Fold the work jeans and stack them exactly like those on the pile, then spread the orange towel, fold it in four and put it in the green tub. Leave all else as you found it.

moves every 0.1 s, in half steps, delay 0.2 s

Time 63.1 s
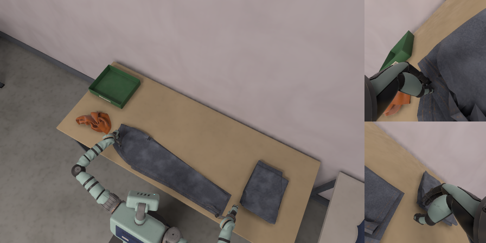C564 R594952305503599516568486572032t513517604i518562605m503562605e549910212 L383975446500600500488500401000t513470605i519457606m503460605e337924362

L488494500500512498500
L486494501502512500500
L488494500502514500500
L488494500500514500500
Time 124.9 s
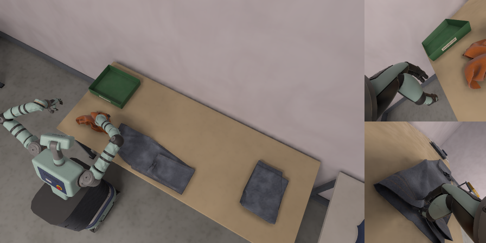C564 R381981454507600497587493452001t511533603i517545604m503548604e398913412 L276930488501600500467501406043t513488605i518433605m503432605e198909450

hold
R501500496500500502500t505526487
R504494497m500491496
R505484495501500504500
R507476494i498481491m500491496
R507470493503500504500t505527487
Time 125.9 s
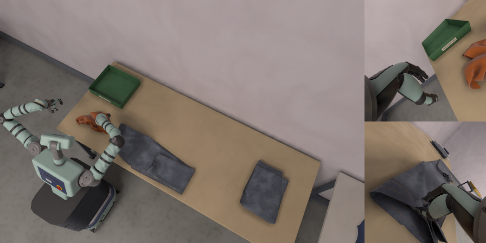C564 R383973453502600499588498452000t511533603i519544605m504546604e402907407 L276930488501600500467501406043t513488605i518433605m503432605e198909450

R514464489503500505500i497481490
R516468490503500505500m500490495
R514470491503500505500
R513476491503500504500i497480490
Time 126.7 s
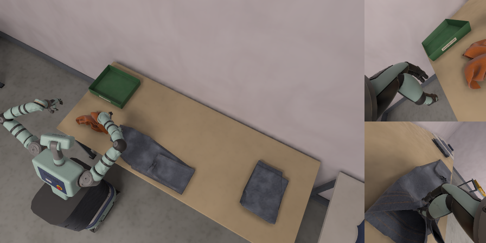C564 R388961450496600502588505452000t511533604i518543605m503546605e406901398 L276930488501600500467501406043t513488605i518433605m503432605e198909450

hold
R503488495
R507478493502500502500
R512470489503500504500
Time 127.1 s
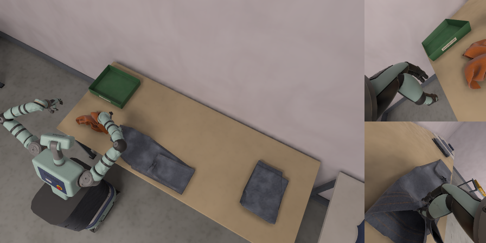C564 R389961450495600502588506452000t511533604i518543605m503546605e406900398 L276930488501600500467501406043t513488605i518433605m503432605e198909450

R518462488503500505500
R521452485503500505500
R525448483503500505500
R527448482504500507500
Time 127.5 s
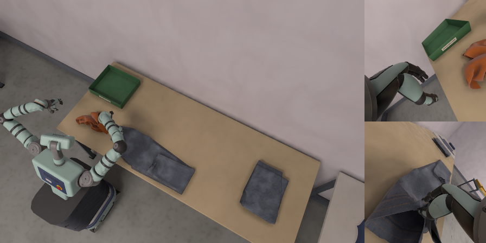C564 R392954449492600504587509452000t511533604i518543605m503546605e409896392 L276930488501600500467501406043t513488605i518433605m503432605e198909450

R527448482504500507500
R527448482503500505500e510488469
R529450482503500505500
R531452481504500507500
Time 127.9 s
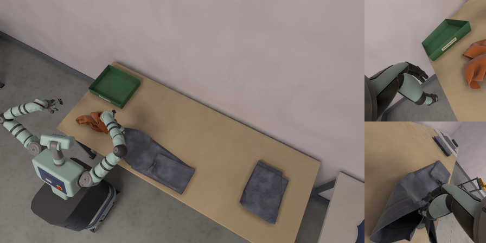C564 R397943445487599507587515453000t511533604i519543605m503546605e411892384 L276930488501600500467501406043t513488605i518433605m503432605e198909450

R530450479504500507500
R530452479506500507500
R532454479506500507500
R534454479504500507500
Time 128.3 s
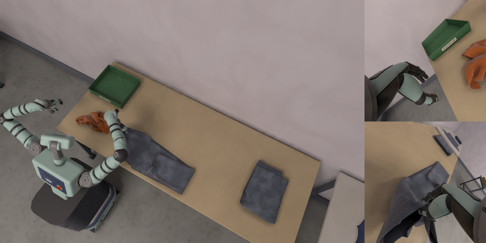C564 R404933442481598510586521453000t511533604i519543605m503546604e413889376 L276930488501600500467501406043t513488605i518433605m503432605e198909450

R534456479504500507500
R532460479503500505500
R529464482503500505500
R521472485503500504500
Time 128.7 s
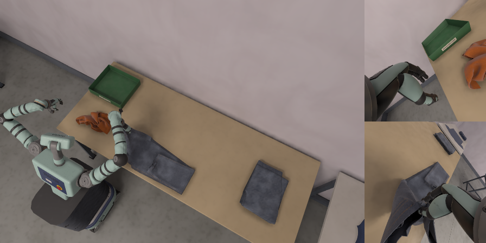C564 R412924438475596513584528454000t511533604i519543605m503546604e413886369 L276930488501600500467501406043t513488605i518433605m503432605e198909450

R514482489502500502500
R507490493
hold
hold
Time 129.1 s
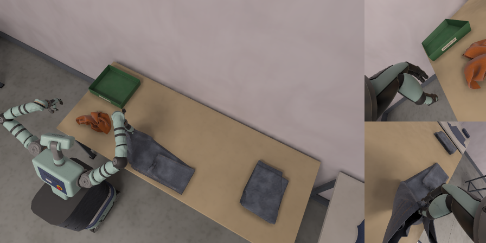C564 R416919435473595515583531454000t511533604i519543605m503546604e413885366 L276930488501600500467501406043t513488605i518433605m503432605e198909450

hold
hold
hold
R498496498
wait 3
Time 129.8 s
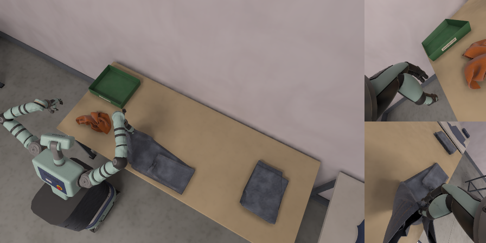C564 R416919435473595515583531454000t511533604i519543605m503546604e413885366 L276930488501600500467501406043t513488605i518433605m503432605e198909450

hold
B500498500
B500491500
R501496496 B500481500
B500471501
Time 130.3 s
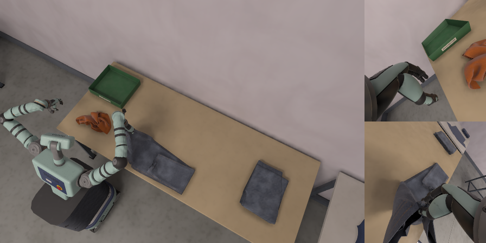C564 R416919435473595515584530454000t511533604i519543605m503546604e415885365 L277930488501600500467501406043t513488605i518433605m503432605e200909449

B500462501
B500454501
B500447501
B500441501
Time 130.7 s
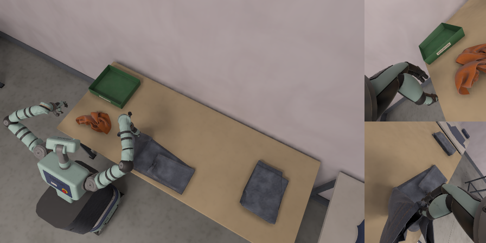C564 R431919427473595515584531455000t511533604i518543605m503546604e429885358 L292930480501600500467501405043t513488605i518433605m503432605e214909442

B500437501
B500435501
B500434501
B500434501
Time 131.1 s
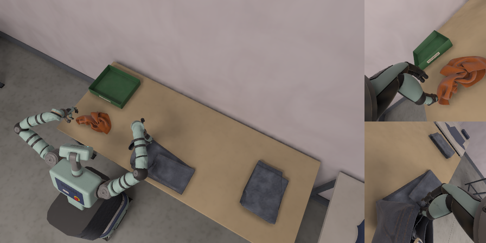C564 R455919415473595515584531455000t511533604i518543605m503546604e453885345 L315930467501600500468501405043t513488605i518433605m503432605e238909428

B500436501
B500440500
B500445500
B500451501
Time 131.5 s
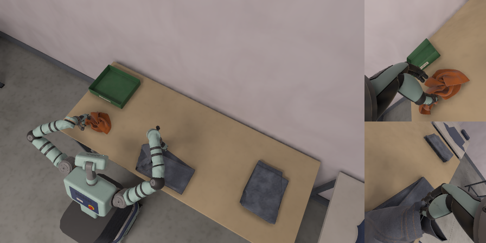C564 R480919401473595515584531455000t511533604i518543605m503546605e478885332 L340930453501600500468501405043t513488605i518433605m503432605e262909414

B500458501
B500467500
B500477500
B500487501
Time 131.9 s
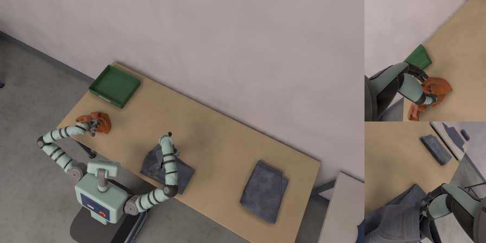C564 R497919392472595515584531455000t511533604i518543605m503546605e494885324 L357929444500600501468501405043t513488605i518433605m503432605e279909405

hold
hold
hold
hold
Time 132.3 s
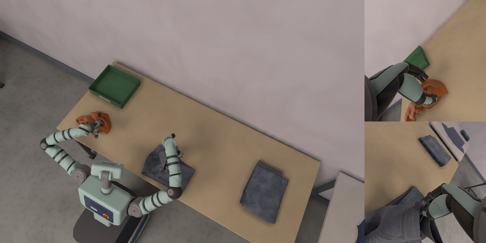C564 R499919391473595515584531455000t511533604i518543605m503546605e497885322 L359930443501600500468501405043t513488605i518433605m503432605e281909404

hold
hold
hold
hold
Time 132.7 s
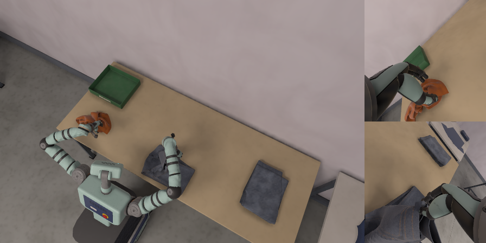C564 R499919391473595515584531455000t511533604i518543605m503546605e497885322 L359930443501600500468501405043t513488605i518433605m503432605e281909404

hold
hold
hold
hold
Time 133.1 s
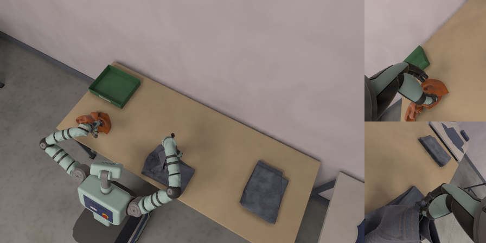C564 R499919391473595515584531455000t511533604i518543605m503546605e497885322 L359930443501600500468501405043t513488605i518433605m503432605e281909404

hold
hold
hold
hold
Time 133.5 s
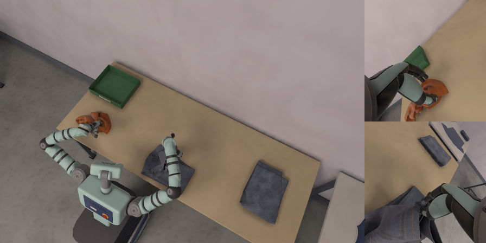C564 R499919391473595515584531455000t511533604i518543605m503546605e497885322 L359930443501600500468501405043t513488605i518433605m503432605e281909404

R507500493500500502500
R514508489503500504500
R521516483506500507500
R529522480506500509500
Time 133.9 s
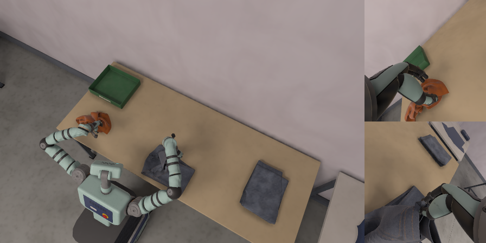C564 R500920391472595515584532456000t511533604i518543605m503546605e499886321 L359930443501600500468501405043t513488605i518433605m503432605e281909404

R532528477504500511500
R536532476505502513500
R536536476507502513500
R534538477509500513500
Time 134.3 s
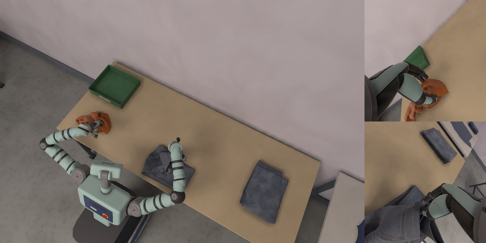C564 R507927387464591519580541457000t511533604i518543605m503546604e504893315 L359930443501600500468501405043t513488605i518433605m503432605e281909404

R532538477507500513500
R528538478507502513500
R525540481507502513500
R523540483507500513500
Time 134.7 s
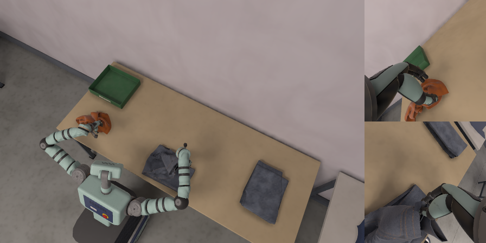C564 R514936382455586525575551459000t511533604i518543605m503546604e509900308 L359930443501600500468501405043t513488605i518433605m503432605e281909404

R523542485509500513500
R523544485509500513500i497481490
R521546483509500513500
R519546484507500513500
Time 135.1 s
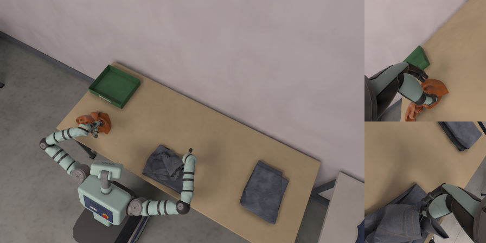C564 R519947379447579529569561462000t511533604i518543605m503546604e511906302 L359930443501600500468501405043t513488605i518433605m503432605e281909404

R520548486507500513500
R518550488509500513500
R516550487509500513500m501490496
R514550489507500513500
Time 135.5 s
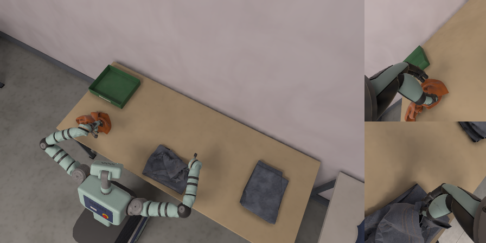C564 R523958377439572534563570466000t511533604i518543605m503546604e512911298 L359930443501600500468501405043t513488605i518433605m503432605e281909404

R511546492507500513500
R507540493506500511500i497481490
R505530493506500507500
R503520495503502504500
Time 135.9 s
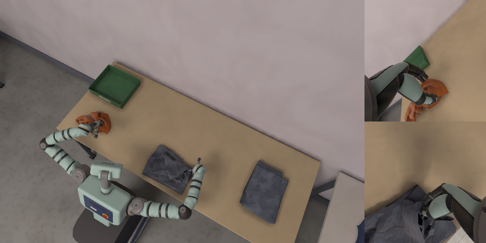C564 R526969375432563537556577469000t511532604i518542605m504545605e513914297 L359930443501600500468501405043t513488605i518433605m503432605e281909404

R500508498502502502500
R498500498i497481490
hold
hold
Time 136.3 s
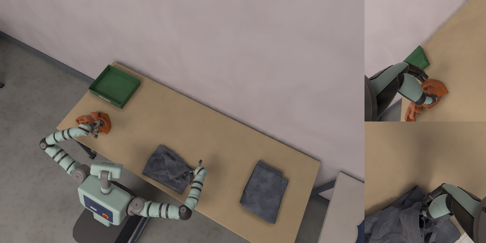C564 R526972375431561539554579470000t511532604i518542605m504545605e513915296 L359930443501600500468501405043t513488605i518433605m503432605e281909404

hold
R502498498t506530484
R505498495500498500500
R509498492
R513498491
R516498489
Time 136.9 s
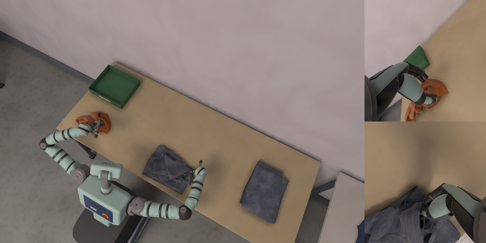C564 R527972374431561538554579471000t511532604i518542605m504545605e513915296 L359930443501600500468501405043t513488605i518433605m503432605e281909404

R518500488
R516500489
R514498489
R511498492
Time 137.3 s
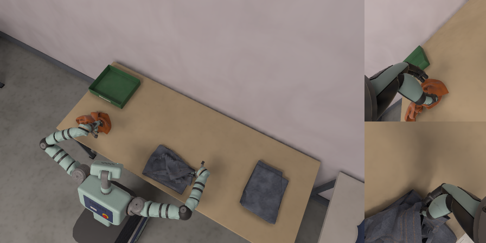C564 R531973372431561538554579471000t511532604i518542605m504545605e514916296 L359930443501600500468501405043t513488605i518433605m503432605e281909404

R507498494
hold
hold
hold
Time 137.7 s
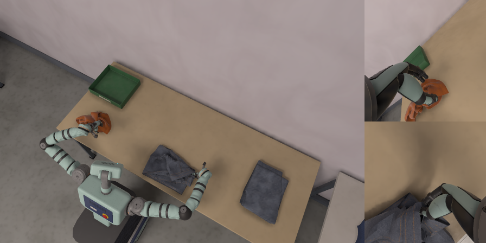C564 R534973371431561538554579471000t511532604i518542605m504545605e514916296 L359930443501600500468501405043t513488605i518433605m503432605e281909404

hold
Rt505524489i498487493m499494496
Rt503507497i499501498m499504499
Rt502491500i500514501m499512500
Rt503487501i500514500m500512501
Rt502485501i500515500m500510501
